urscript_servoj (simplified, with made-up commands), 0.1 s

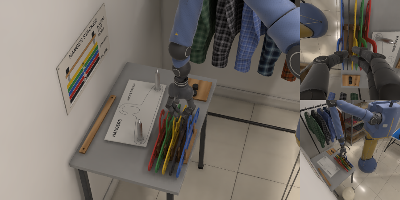R joints 6 119 -71 127 -23 -6 163, 218 -706 1014, 0 0 -100, 50 -87 0, 8, tips 0 -16 177, 15 14 178, -15 15 178. Torso joints 926. Base. Camera 1211 302 2504, -45 -55 -71, -75 66 -3
servoj([0.1109, 2.0698, -1.2368, 2.2235, -0.4031, -0.1119, 2.8376])
rq_move(241)
set_thumb([0.000, -0.016, 0.177])
set_index([0.015, 0.014, 0.178])
set_middle([-0.015, 0.015, 0.178])
set_torso([0.926])
set_base([0.000, 0.000, 0.0000])

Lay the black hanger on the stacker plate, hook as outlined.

servoj([0.1089, 2.0696, -1.2388, 2.2230, -0.4026, -0.1087, 2.8277])
set_index([0.015, 0.014, 0.177])
set_middle([-0.015, 0.014, 0.178])
set_base([0.000, 0.000, -0.0004])
